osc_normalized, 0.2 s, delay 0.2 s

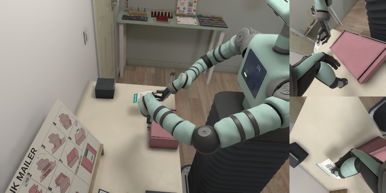R 484 -161 128, 99 6 -9, -10 5 -99, 0, tips 13 32 104, 18 40 105, 4 41 105. L 485 50 118, 1 19 -98, 6 98 19, 39, tips 13 -14 104, 17 -65 105, 3 -65 105. Base. Camera 521 780 907, 0 -77 -64, -100 -5 6

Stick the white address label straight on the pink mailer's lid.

[-0.207, 0.173, 0.003, 0.018, -0.010, -0.011, 1.00, 0.000, 0.000, 0.000, 0.000, 0.000, 0.000, 0.000, 0.000, 0.000, -0.002, 0.002, 0.001, 0.000, 0.000, 0.000, 0.03, 0.000, 0.000, 0.000, 0.000, 0.000, 0.000, 0.000, 0.000, 0.000, 0.000, 0.000, 0.000]
